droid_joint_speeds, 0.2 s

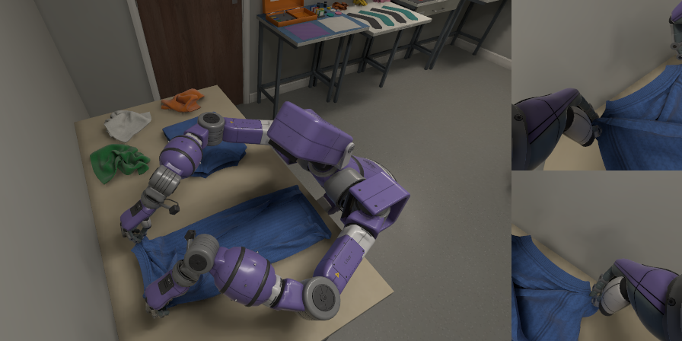R joints 139 29 -92 76 -114 68 -127, 721 -113 890, 8 0 -100, 100 -1 8, 0, tips 15 47 121, 23 55 125, 5 54 124, -12 50 122. L joints 123 28 -65 79 51 -81 45, 713 113 892, 9 0 -100, -100 1 -9, 0, tips 15 -46 121, 19 -59 126, 4 -58 125, -12 -51 122. Torso joints 224. Base. Camera 650 465 1697, -34 -59 -73, -87 48 2

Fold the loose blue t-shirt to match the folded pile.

[0.14, 0.08, 0.06, 0.18, 0.06, 0.16, 0.05, 1.00, 0.000, 0.000, 0.000, 0.000, 0.000, 0.000, 0.000, 0.000, 0.000, 0.000, 0.000, 0.000, 0.11, 0.03, 0.07, 0.11, 0.08, -0.18, 0.01, 1.00, 0.000, 0.000, 0.000, 0.000, 0.000, 0.000, 0.000, 0.000, 0.000, 0.000, 0.000, 0.000, 0.001, 0.000, 0.000, 0.00]
